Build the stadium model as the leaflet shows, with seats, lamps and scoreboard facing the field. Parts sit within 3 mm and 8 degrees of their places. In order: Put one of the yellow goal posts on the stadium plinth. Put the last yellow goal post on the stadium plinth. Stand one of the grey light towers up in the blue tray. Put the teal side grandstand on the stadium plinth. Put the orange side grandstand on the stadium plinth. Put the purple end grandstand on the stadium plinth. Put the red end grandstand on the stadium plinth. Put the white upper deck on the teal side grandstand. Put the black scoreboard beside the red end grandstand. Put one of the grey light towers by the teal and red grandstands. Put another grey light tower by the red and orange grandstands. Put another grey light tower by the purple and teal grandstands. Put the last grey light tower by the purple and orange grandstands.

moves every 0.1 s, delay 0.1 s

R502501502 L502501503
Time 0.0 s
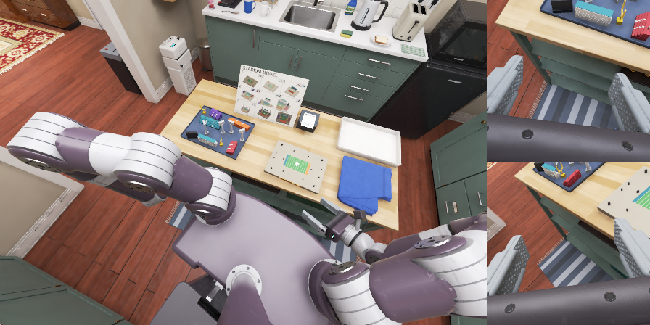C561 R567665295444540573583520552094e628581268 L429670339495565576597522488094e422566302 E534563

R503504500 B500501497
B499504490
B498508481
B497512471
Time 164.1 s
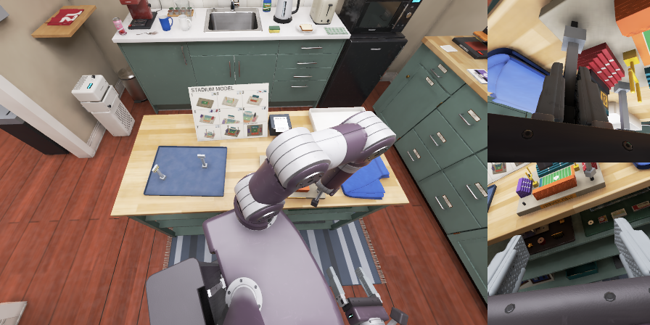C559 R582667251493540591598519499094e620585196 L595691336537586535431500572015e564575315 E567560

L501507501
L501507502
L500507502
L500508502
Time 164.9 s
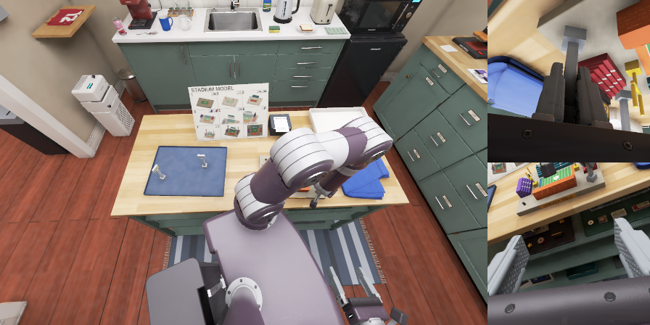C559 R582667251493540591598519499094e620585197 L595695336537586535431500572015e566579316 E567560

hold
L501502502
hold
hold
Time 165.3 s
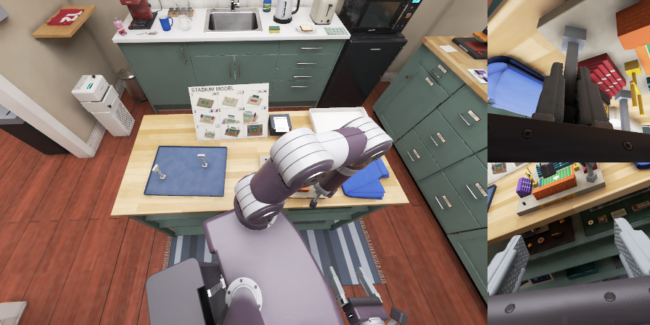C559 R582667251493540591598519499094e620585197 L595695336537586535431500572015e566579316 E567560

R500501503
hold
hold
L500503502500500500523
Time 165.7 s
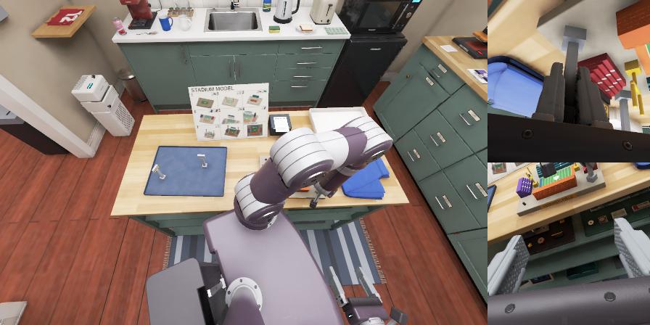C559 R582667251493540591598519499094e620585197 L595695336537586535431500572015e566579316 E567560

hold
hold
L501502501
L501495501
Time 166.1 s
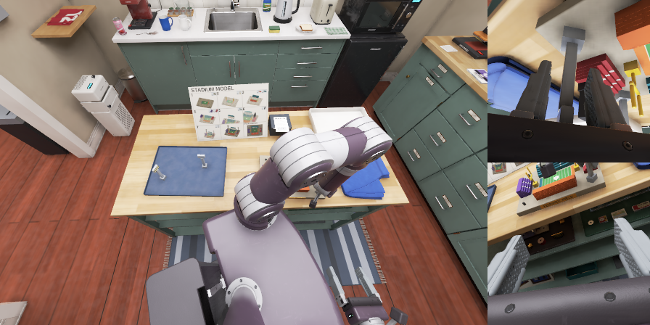C559 R582667251493540591598519499094e620585197 L595695336537586535431500572038e566579316 E567560

L502482501
L501468502
L499457502
L489457505500499500503
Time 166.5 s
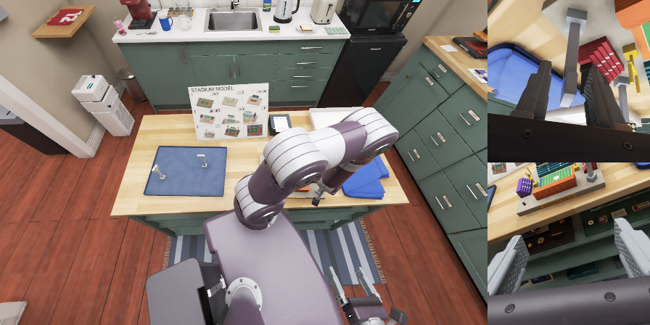C559 R582667251493540591598520499094e620585197 L595685336537586535431500572038e563572315 E567560

L472467509500496499500
L457482514501494499500
L449496516502493499500
L445505517502492499504
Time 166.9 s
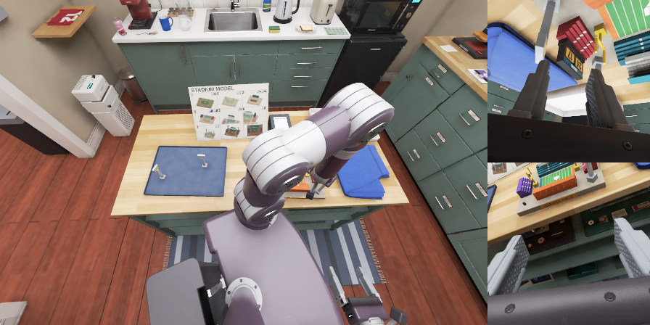C559 R582667251493540591598519499094e620585197 L581672339536585538427501569041e551558314 E567560

L444508516502492499500
L445508516502492499503
L446507515502493499500
L450507513502493500500e472501519
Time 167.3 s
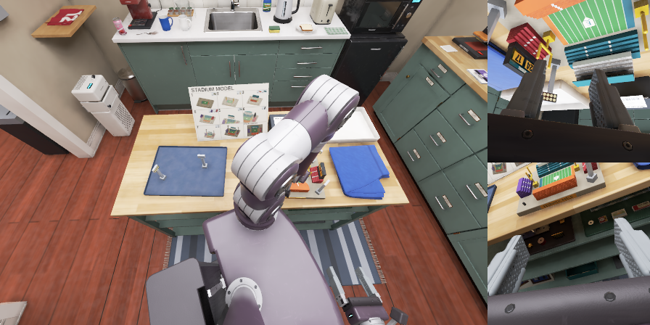C559 R582667251493540591598519499094e620585197 L558674345534583544420501561048e540559321 E567560

L459506511501494500500e473501518
L472505509501495500500e477500510
L486504505e486498500
Le495496494
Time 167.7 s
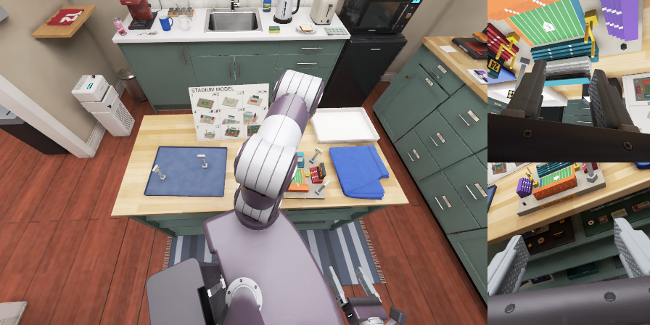C559 R582667251493540591598520499094e621586196 L542676349532582547416501555048e529562331 E567560

hold
L501502502
B498501500
B492503500
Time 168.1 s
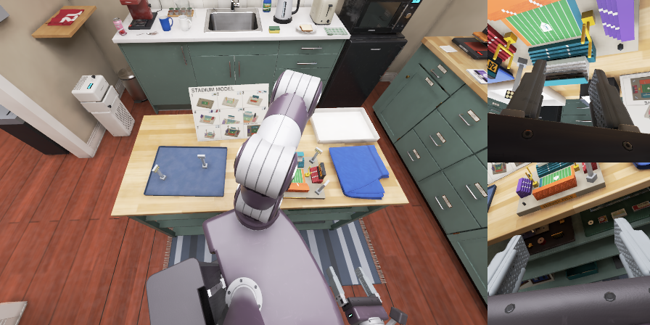C559 R582667251493540591598520499094e620586197 L542676349531582548416500555048e528562331 E567560

B483507500
B472511500
B463514500
B455517500
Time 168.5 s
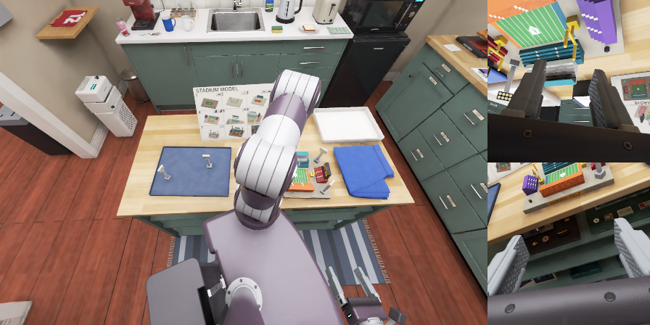C559 R581668251493540591598520499094e620586196 L540676349531582548416500554048e528562331 E567560

B448520500
B442523499
B438524499
B436525500
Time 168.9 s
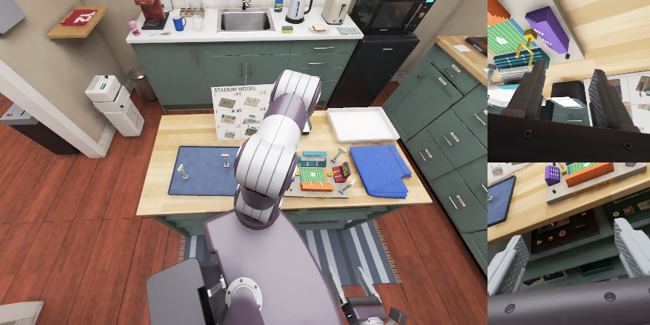C559 R582667251493540591598520499094e623586197 L541676349531582548416500554048e531562331 E567560

B435525500
B436525500
B438524500
B442522500
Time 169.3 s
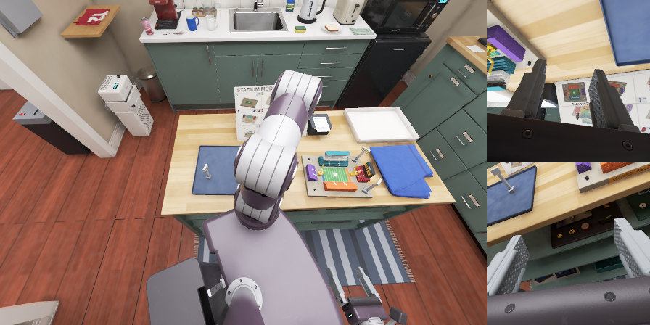C559 R582667251493540591598519499094e624585197 L542676349531582548416500554048e532562331 E567560

B448520500
B455517500
B463514500
B472511499
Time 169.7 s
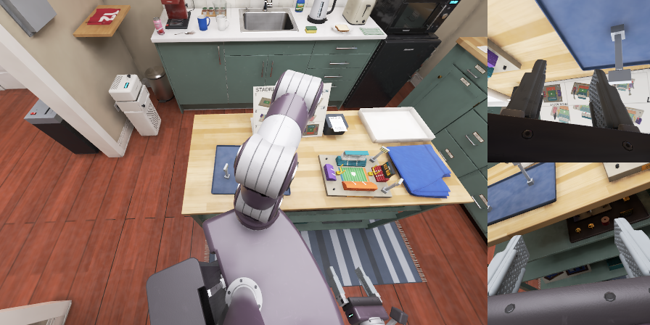C559 R583667251493540591598519499094e624585197 L543676349531582548416500554048e532562331 E567560

B482508499
hold
hold
hold
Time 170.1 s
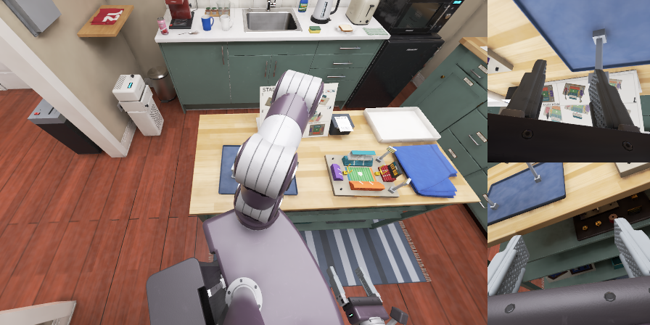C559 R583667251493540591598519499094e622585197 L543676349531582548416500554048e530562331 E567560

hold
hold
hold
hold
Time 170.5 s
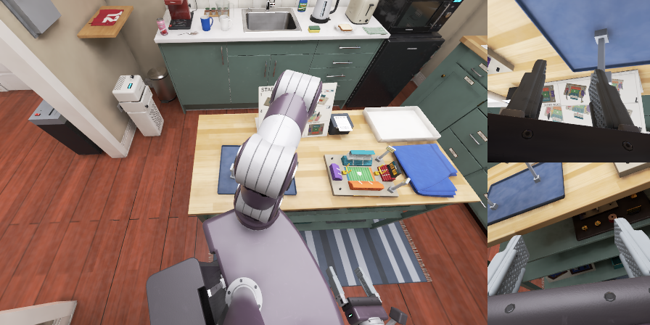C559 R582667251493540591598520499094e620586197 L542676349531582548416500555048e528562331 E567560

hold
hold
hold
hold
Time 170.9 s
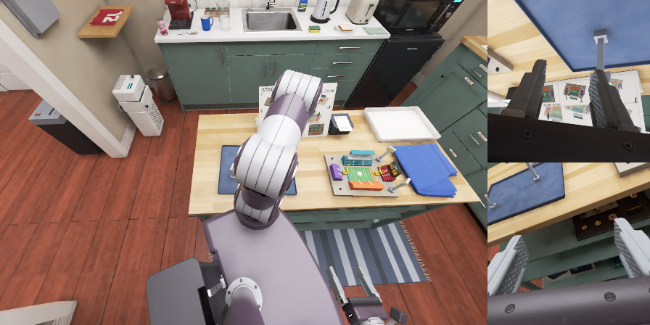C559 R582667251493540591598520499094e620585197 L542676349531582548416500554048e528562331 E567560

R500501503 L487502504500498500500e482494492
L473501507501497499500e465495496
Re494498479 L461501510501495499500e450496502
L454500513502494499500
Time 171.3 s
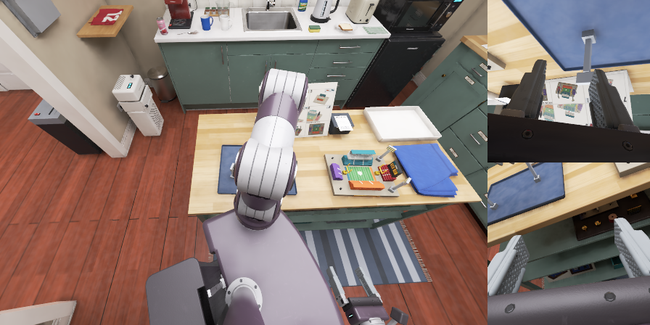C559 R582666251493540591598520499094e620584197 L534675350530582549415500552048e521561332 E567560

L450501513502493499500
L449501513502493499500
L448501513502493499500
L447500514502493500500
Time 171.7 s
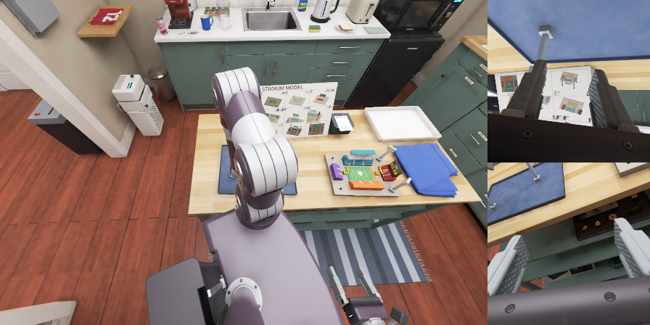C559 R582666251493540591598519499094e620584197 L512674355527579554410501544048e498562333 E567560

L447500513502493500500
L450503512502493500500
L463512510501494500500
L478519507
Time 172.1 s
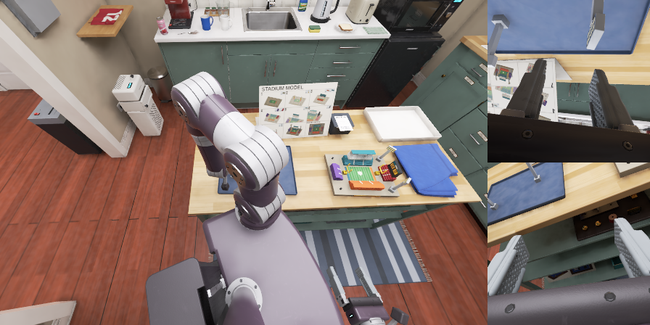C559 R582666251493540591598519499094e620584197 L491674359523577559406501535048e480562328 E567560

L491515505500498501500
L497507503
hold
hold
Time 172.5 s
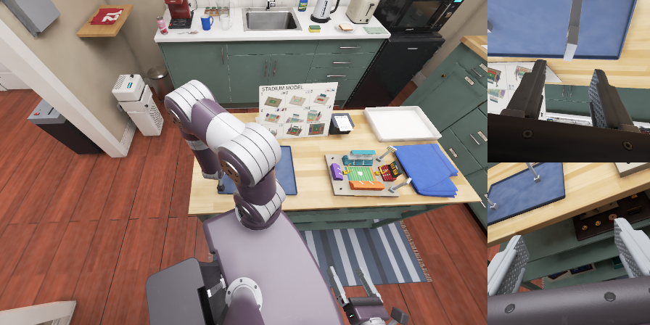C559 R583666251493540591598519499094e620584197 L487678359521577560406500533048e475567329 E567560

hold
hold
L500502503
L500502503
hold
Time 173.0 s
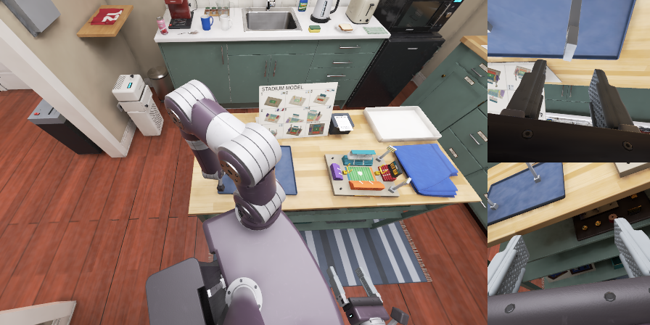C559 R582666251493540591598519499094e620584197 L487678360521577560406500533048e475567329 E567560

hold
L502512503500500500478
L504523503
L504532503500500501500
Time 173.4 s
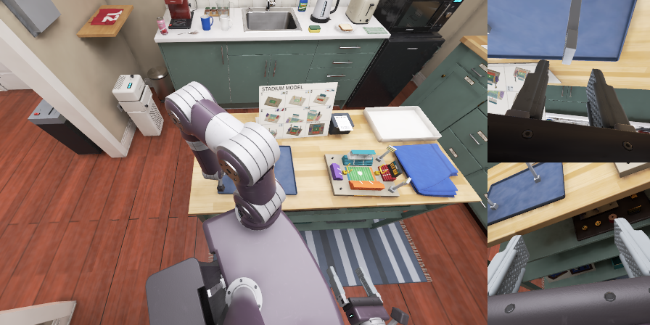C559 R582666251493540591598519499094e620584197 L487681360521577560406500533028e474568330 E567560

L502538502
L501541502
L501540501
L500532501
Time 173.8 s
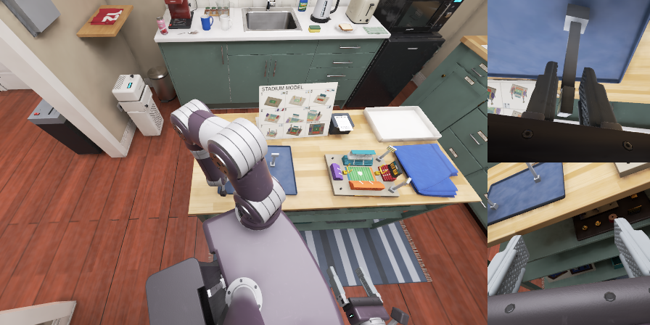C559 R582666251493540591598519499094e620584197 L487696360521577560406499533026e471583334 E567560

L500523501
L501513501
hold
hold
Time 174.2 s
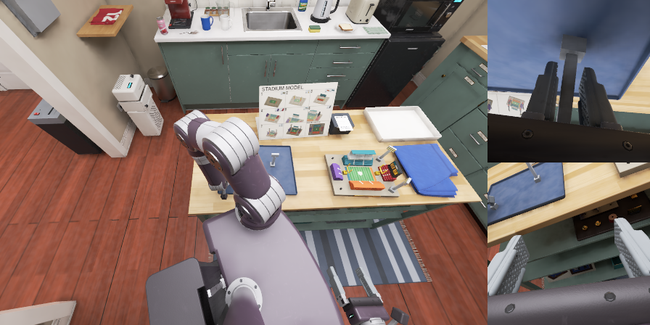C559 R583666251493540591598519499094e620584197 L488704360520577560406499533026e469593335 E567560

L500502502500500500500
hold
L500502502500500500474
hold
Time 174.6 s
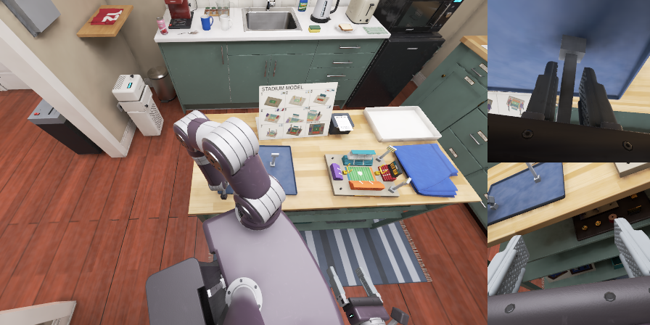C559 R582666251493540591598519499094e620584197 L487704360520577561406499533026e469593335 E567560

hold
hold
L501495502
L501481502
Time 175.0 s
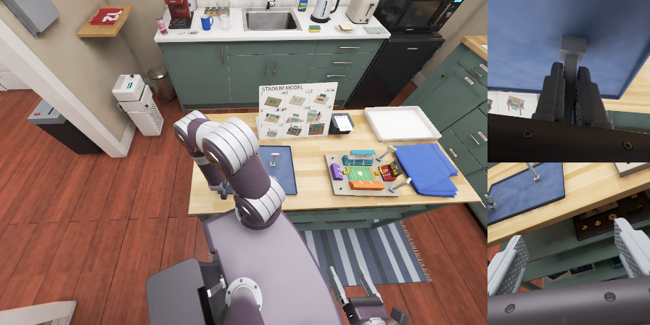C559 R583666251493540591598519499094e620584197 L487704360520577561406499533015e469593335 E567560

L501467502
L501456502
L501450503
L503447503
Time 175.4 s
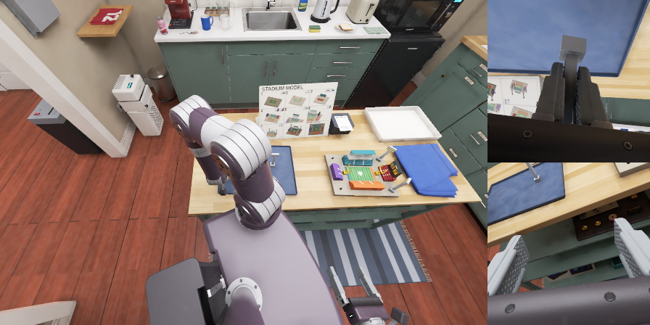C559 R583666251493540591598519499094e620584197 L487687360520577560405499533015e472579333 E567560

L513453505500502499500
L529465508500503499500
L544481512500505499500
L553496513500506500500
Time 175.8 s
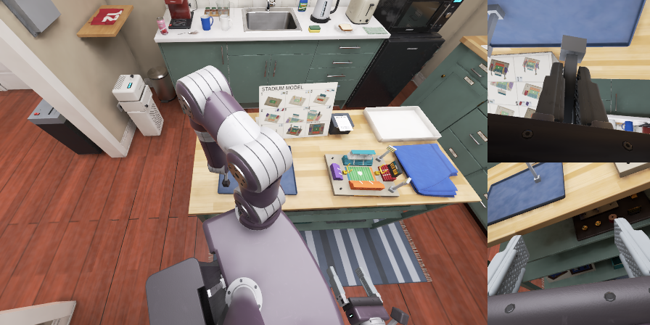C559 R583666251493540591598519499094e620584197 L495669362521577560406499535015e483559328 E567560

L556505513500506500500
L557508512500506499500
L556508511500506499500
L556508511500506500500
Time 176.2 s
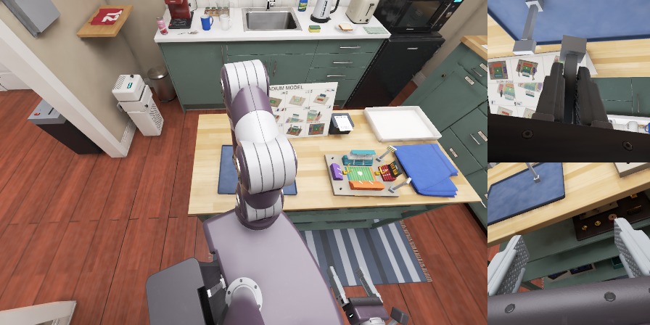C559 R582666251493540591598519499094e620584197 L518670366526577558409499542015e502558334 E567560

L556508512500506500500
L557508513500507499500
L557508513500507499500
L557508512500506499500
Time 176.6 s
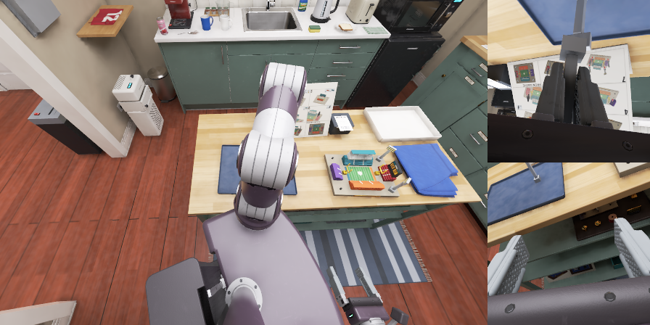C559 R582666251493540591598519499094e620584197 L542672370531577556413499550015e522561337 E567560

L557508512500506499500
L557508512500506499500
L557508512500506500500
L558507512500506500500
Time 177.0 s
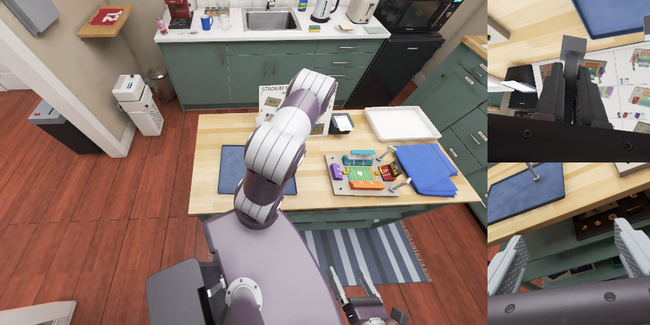C559 R582666251493540591598519499094e620584196 L566675374536577553417499556015e537565336 E567560

L558507512500506499500
L558508512500507499500
L558508512500507499500
L558508512500506499500
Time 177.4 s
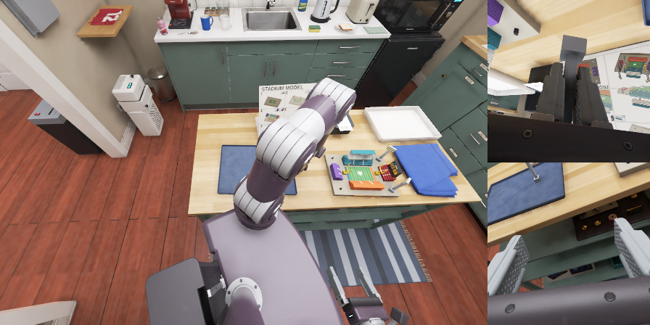C559 R582666251493540591598519499094e620584196 L589677379540577550423499563015e549570336 E567560

L559507512500506500500
L559507512500506500500
L555513511499506499500
L548522510500505499500
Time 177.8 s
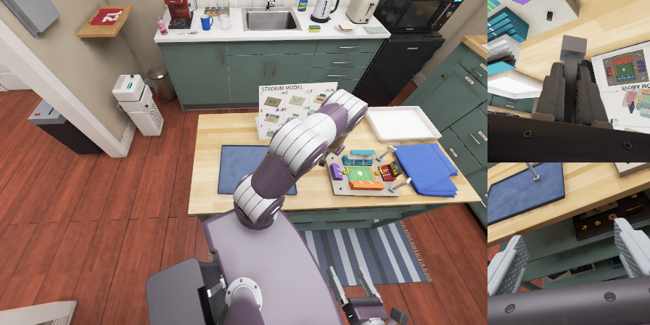C559 R582666251493540591598519499094e619584196 L613680383544577547428499569015e560578336 E567560

L535530508500504499500
L519534505
L507528503
L502516501
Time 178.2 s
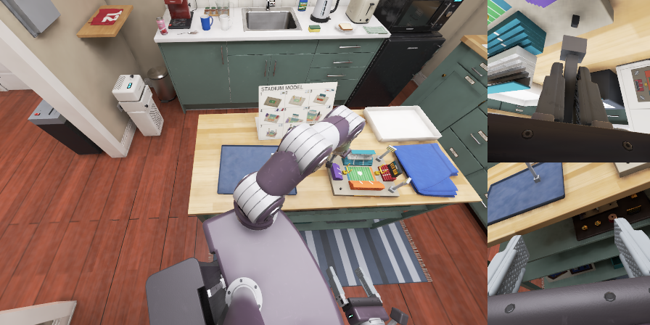C559 R582666251493540591598519499094e619584196 L625692385546577544431500572015e567592338 E567560

hold
hold
hold
L501504503
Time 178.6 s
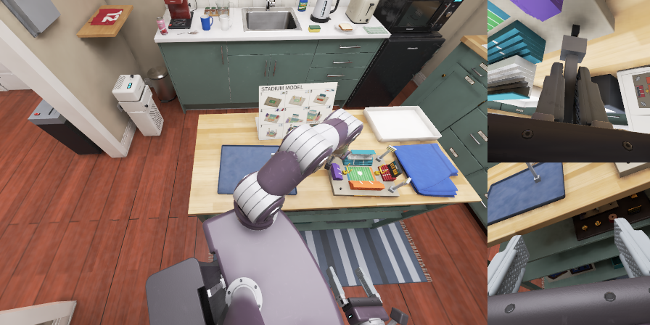C559 R582666251493540591598519499094e619584196 L625693385547576544431500572015e568595338 E567560

L501505504
L502506504501501499500
L502507503
L501508502500500500500
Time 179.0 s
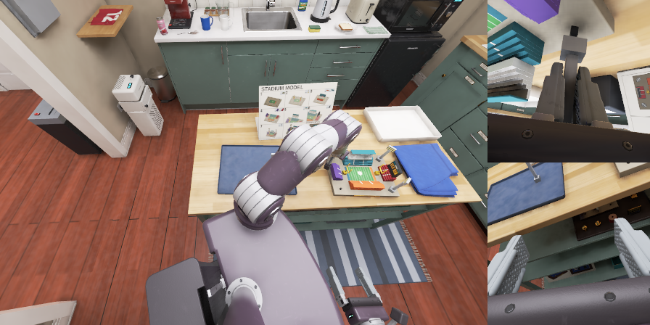C559 R582666251493540591598519499094e619584196 L625694385547576545432500573015e568596339 E567560

L501508502
L501508502
L501508502
L501509502
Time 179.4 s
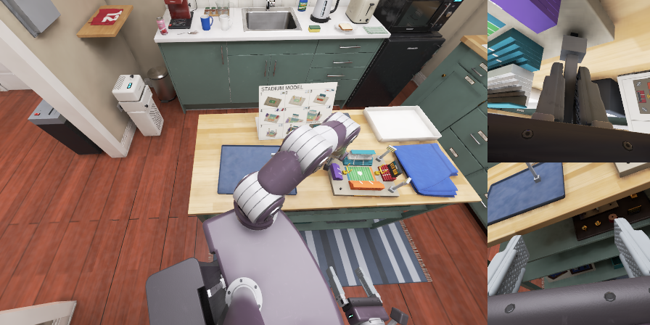C559 R582666251493540591598519499094e619584196 L625697385547576545431500573015e568598339 E567560

L501509503
L501509502
L501508502
L500508502
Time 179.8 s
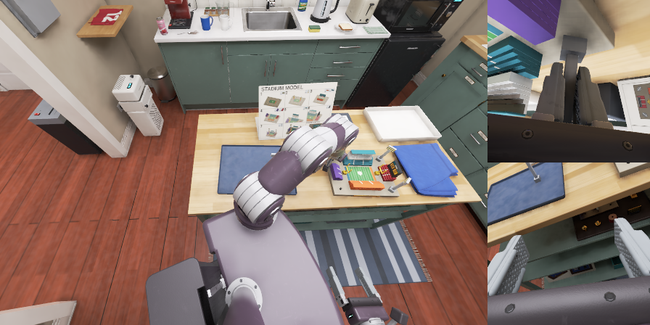C559 R582666251493540591598519499094e619584196 L625699386547576545431500573015e568601339 E567560

hold
hold
R501501504 L501504503
hold
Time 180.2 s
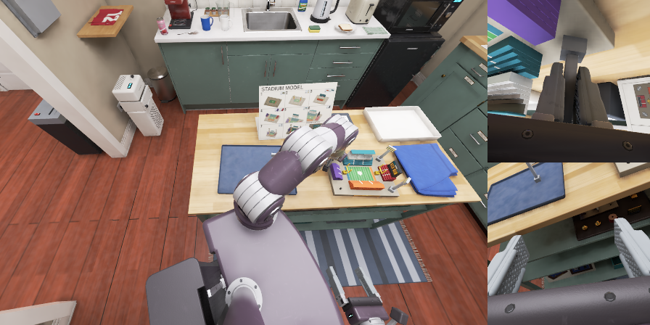C559 R582666251493540591598519499094e620584197 L625699386547576545431500573015e569601340 E567560

hold
hold
hold
hold
L500504502500500500510
